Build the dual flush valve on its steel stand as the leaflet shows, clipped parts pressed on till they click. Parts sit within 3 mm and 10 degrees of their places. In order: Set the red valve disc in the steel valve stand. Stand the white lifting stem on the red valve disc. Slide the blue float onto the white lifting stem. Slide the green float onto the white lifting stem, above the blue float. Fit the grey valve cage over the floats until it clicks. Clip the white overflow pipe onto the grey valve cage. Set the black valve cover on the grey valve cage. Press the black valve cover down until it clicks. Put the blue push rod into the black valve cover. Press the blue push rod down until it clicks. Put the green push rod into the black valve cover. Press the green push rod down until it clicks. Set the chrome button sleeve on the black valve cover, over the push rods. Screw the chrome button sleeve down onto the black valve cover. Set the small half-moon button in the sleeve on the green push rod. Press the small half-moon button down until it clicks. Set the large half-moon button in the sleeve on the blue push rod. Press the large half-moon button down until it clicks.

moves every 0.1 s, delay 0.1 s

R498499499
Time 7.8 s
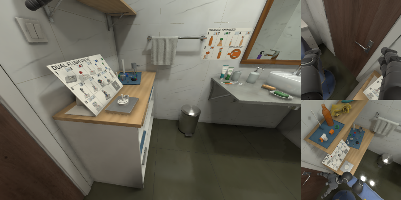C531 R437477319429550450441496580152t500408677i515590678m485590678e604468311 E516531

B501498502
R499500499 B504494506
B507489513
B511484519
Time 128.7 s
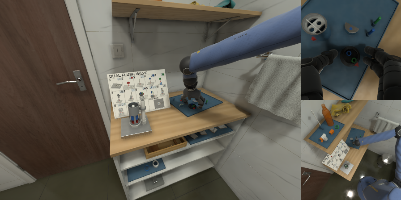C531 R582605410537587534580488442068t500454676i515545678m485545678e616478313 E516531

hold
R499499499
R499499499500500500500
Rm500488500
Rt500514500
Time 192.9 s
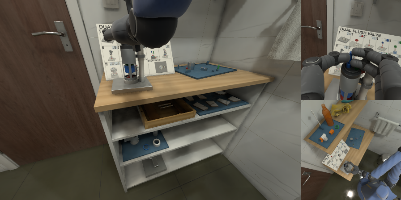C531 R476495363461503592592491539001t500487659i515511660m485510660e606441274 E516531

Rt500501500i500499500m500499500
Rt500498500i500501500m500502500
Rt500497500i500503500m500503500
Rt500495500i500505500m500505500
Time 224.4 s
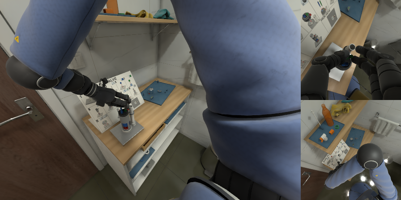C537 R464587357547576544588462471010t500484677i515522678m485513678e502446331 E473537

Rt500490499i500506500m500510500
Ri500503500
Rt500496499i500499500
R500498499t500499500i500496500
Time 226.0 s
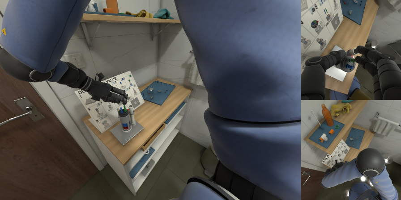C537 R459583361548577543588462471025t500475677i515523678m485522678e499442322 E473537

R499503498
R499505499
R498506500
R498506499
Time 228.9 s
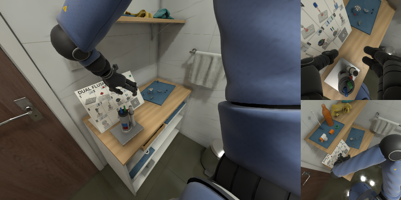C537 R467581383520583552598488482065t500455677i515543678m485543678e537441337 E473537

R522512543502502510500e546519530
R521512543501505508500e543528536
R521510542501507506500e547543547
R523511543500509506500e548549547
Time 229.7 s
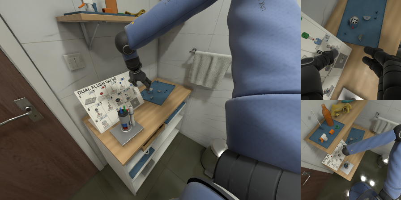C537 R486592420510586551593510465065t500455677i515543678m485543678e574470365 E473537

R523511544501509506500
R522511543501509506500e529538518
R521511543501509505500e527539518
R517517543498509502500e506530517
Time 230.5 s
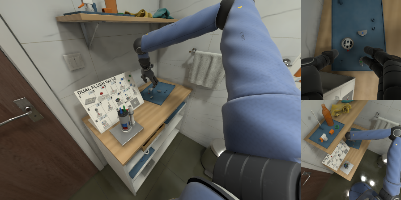C537 R500608457519590539580509440065t500455677i515543678m485543678e571491379 E473537

R496517520495504495500
R498508510497503497500
hold
hold
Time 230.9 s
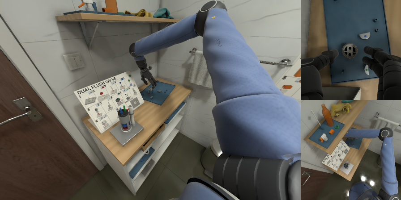C537 R500615464527591530576499435065t500455677i515543678m485543678e561495382 E473537

hold
hold
hold
R500499500
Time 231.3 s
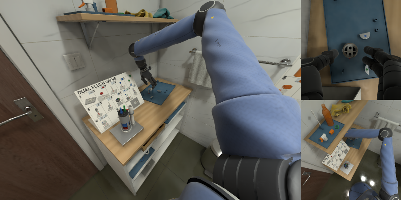C537 R500615464527591531576500435065t500455677i515543678m485543678e561495382 E473537

hold
hold
hold
R500508501500499500500
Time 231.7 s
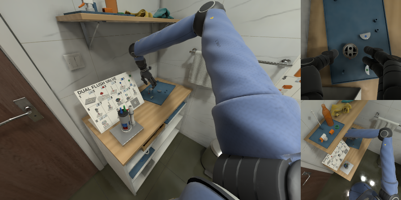C537 R500615465527591531576500435065t500455677i515543678m485543678e561495382 E473537

R501517503
R502521503500499500500
R502517502
R502514501501499500500
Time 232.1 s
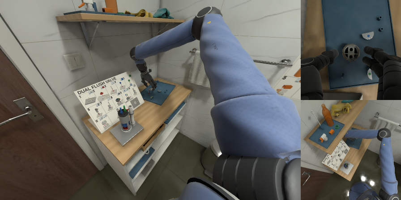C537 R501623466526591531577499436065t500455677i515543678m485543678e561500384 E473537

R501512500
R501510500
R501509501
hold
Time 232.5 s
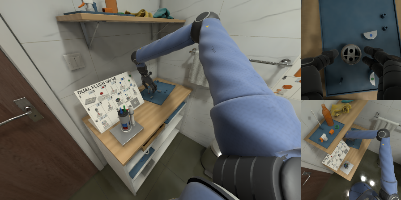C537 R501628467526591532578500437065t500455677i515543678m485543678e561503386 E473537

hold
hold
R500498498
hold
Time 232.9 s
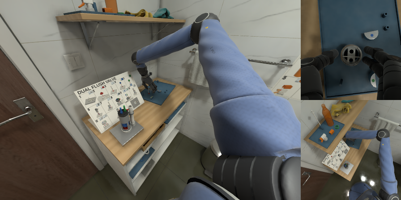C537 R501629467526591532578500437065t500455677i515543678m485543678e561503386 E473537

hold
hold
R499498498
hold
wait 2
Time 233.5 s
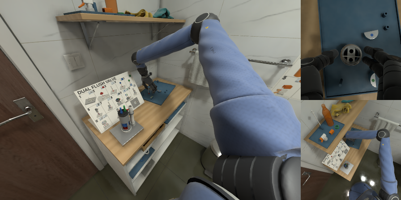C537 R501629467526591532578500437065t500455677i515543678m485543678e561503386 E473537

Rt500505500i500495500m500495500
hold
Rt500505500i500495500m500495500
Rt500505500i500495500m500495500
Rt500505500i500495500m500495500
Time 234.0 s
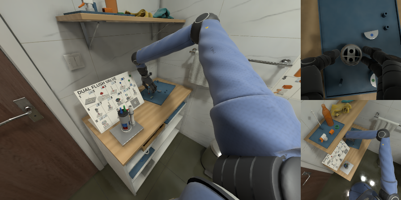C537 R501629467526591532578500437055t500461677i515538678m485538678e561503386 E473537

Rt500505500i500495500m500495500
Rt500506500i500495500m500495500
Rt500501500i500495500m500500501
Rt500506498i500496499m500496499
Rt500517495i500488497m500487497
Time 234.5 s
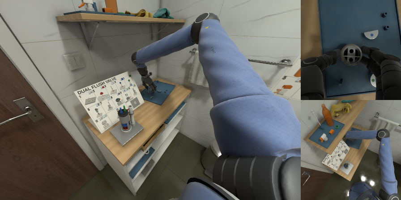C537 R501629467526591532578500437048t500464677i515534678m485535679e561503386 E473537

Rt500528490i500480494m500479494
Rt500530489i500478493m500477493
Ri500477493m500476493
hold
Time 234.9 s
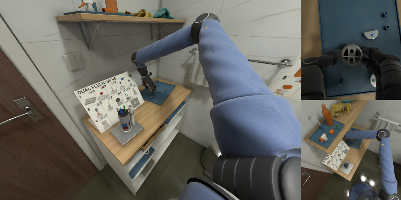C537 R501629467526591532578500437044t500467676i515533678m485534678e561503386 E473537

hold
R500486498e499495498
R500474495501501501500e504488495
R499469482503506504500e514485492
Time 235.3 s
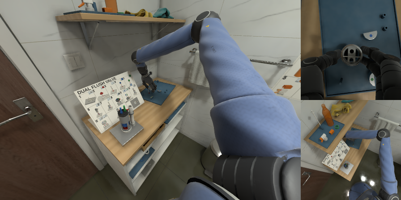C537 R501624466526591532577501436044t500467676i515533678m485534678e562500384 E473537

R498472469505511507500
R498475461506513508500
R498477458506514509500
R497478457506515510500
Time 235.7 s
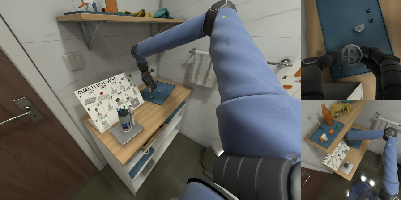C537 R500613452521591536564516425044t500467676i515533678m485534678e574494380 E473537

R497479457506514511500e526492490
R498479458505513511500
R498479459505513512500
R498480461505513513500
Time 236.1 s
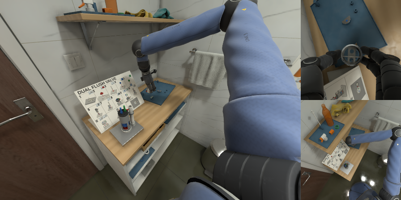C537 R499605434513590542544533416044t500467676i515533678m485534678e586490375 E473537

R497481462504512514500
R497482463504512514500e527498489
R497482463504512513500e522496489
R495483466502513512500e515496491
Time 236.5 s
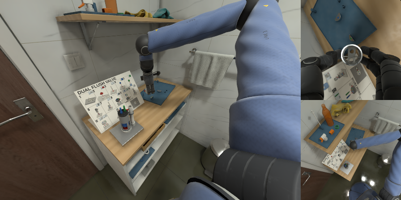C537 R498598419503588547520546414044t500467676i515533678m485534678e597488370 E473537

R494486469500515511500
R492488474497516510500
R490490478495516509500e495487494
R489491481494516508500e491479491
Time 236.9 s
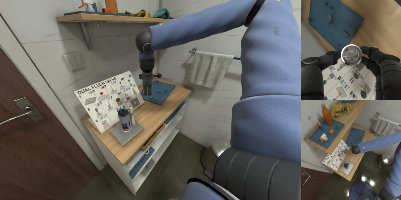C537 R495593408499589545492545411044t500467676i515533678m485534678e597483367 E473537

R489491481494516507500e492484493
R490492480494516507500
R491492481494516508500
R491492482494516508500
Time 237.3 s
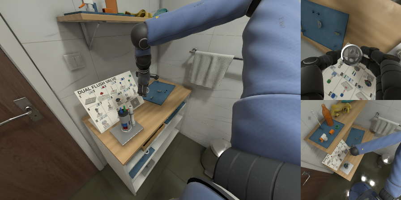C537 R491590400499592538466536413044t500467676i515533678m485534678e594478365 E473537

R491491481494516508500
R490491481494516508500
R490491481494516508500e503500499
R490492481494516507500e503499499
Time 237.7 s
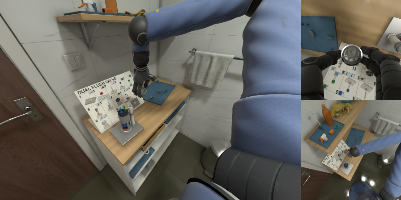C537 R486587392496595531442523422044t500467676i515533678m485534678e594478364 E473537

R490492480495515508500e504502499
R490492480495515508500
R491492481494516508500
R491492482493516507500
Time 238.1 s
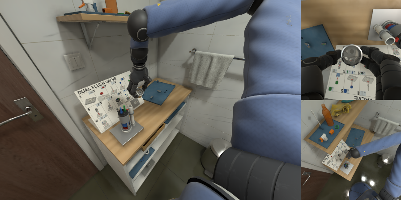C537 R482584384491596525423510437044t500467676i515533678m485534678e595477364 E473537

R491492481493516507500
R490492481494516507500e507503500
R490492481494516508500e507503499
R490492481494516508500
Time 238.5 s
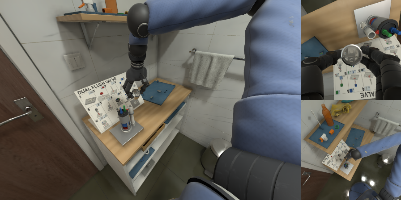C537 R478581376486597519409496458044t500467676i515533678m485534678e596478363 E473537

R491492481494516507500
R491493481494516507500
R491492481494516508500
R491492481494515508500
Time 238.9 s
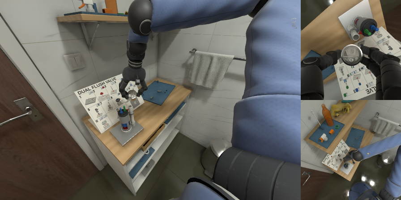C537 R474578369480597516403483482044t500467676i515533678m485534678e598480364 E473537

R491492481493515507500e510506499
R491492481493516507500e508505499
R491492481494516507500e509512504
R491493482493516507500
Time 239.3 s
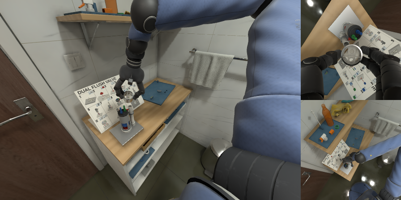C537 R470575361473595513404472507044t500467676i515533678m485534678e600481364 E473537

R491494484491515506500
R492495488489514504500
R493497492487513501500
R494498495486512500500
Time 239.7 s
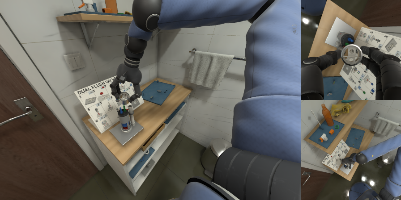C537 R466574356469595504411470533044t500467676i515533678m485534678e601484366 E473537

R494498497485510499500
R495498498484510498500t500528491i500476493
R495498498484510498500e501512507
R494499498485511498500e500511507
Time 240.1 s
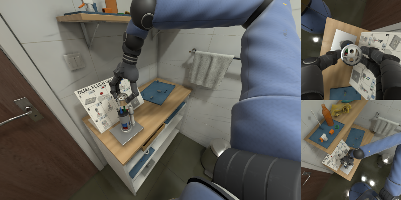C537 R464573355471595487417482552044t500467676i515533678m485534678e600489369 E473537

R494498498486511497500
R495498498487509497500
R496499498489508498500
R497504498492506498500
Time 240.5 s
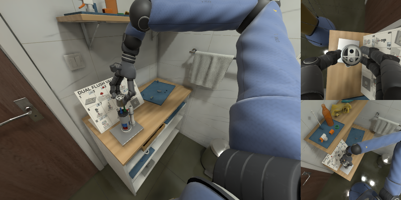C537 R462573354472592473425496566044t500467676i515533678m485534678e599493372 E473537

R498509498496503499500
R499506498
hold
hold
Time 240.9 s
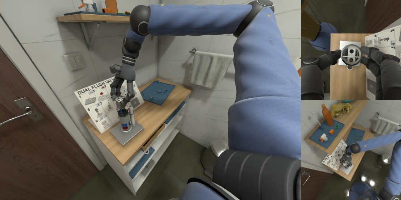C537 R462576354472591471427499568044t500467676i515533678m485534678e598495373 E473537

hold
Rt500529489i500477493m500477493
R499500498501501499500
R499501497502501499500
R499503497
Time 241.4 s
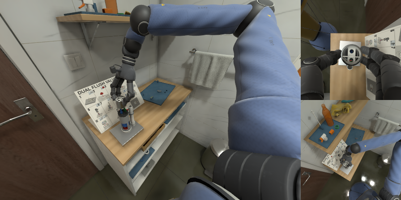C537 R462576354472592472428499569044t500467676i515533678m485534678e598495373 E473537

R499504498
R500505499
R500504499
R499504499
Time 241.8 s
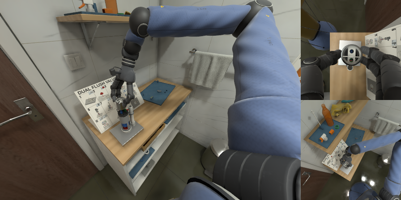C537 R462579354472592472428499569044t500467676i515533678m485534678e598496374 E473537

R499504498
R499504498
R500504499
R500505499
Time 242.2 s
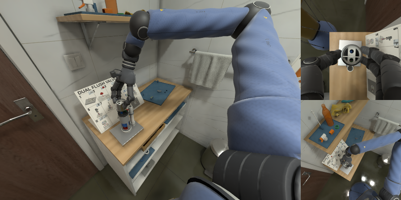C537 R462581353472592472428499569044t500467676i515533678m485534678e597497375 E473537

R499505499
R499504498
R500504498
R500504498
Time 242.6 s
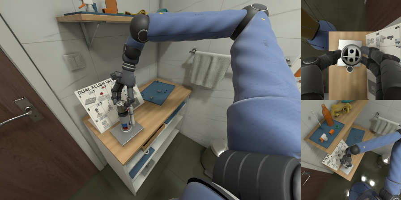C537 R462584353472592472428499569044t500467676i515533678m485534678e597498375 E473537

R500505499
R499505499
R499504499
R499504498
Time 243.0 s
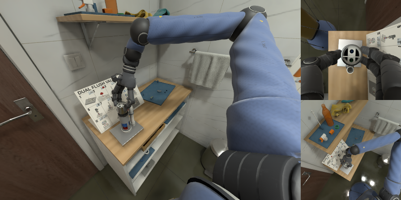C537 R462586354472592472428499569044t500467676i515533678m485534678e597500376 E473537

R500504498
R500504498
R500503499
R499502499
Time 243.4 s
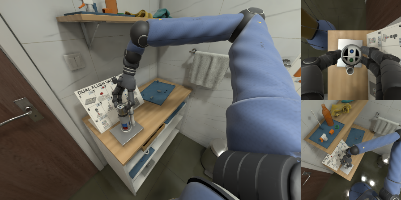C537 R462588353472592472428499569044t500467676i515533678m485534678e597501377 E473537

R499499498
hold
hold
hold
hold
